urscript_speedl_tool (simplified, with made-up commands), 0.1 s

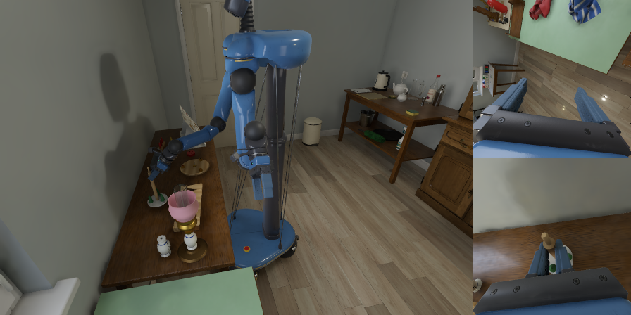R -494 706 1042, -68 72 -14, -21 0 98, 17. L 64 499 604, 7 74 -67, -23 67 71, 94. Base. Camera 1668, -2 50 86, 100 5 0

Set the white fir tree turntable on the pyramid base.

right: speedl(in_tool([0.020, 0.192, -0.097, -0.03, -0.01, 0.03]), a=5)
right: rq_move(255)
left: speedl(in_tool([0.000, 0.000, 0.000, 0.00, 0.00, 0.00]), a=5)
left: rq_move(0)
set_base([0.000, 0.000, 0.00])
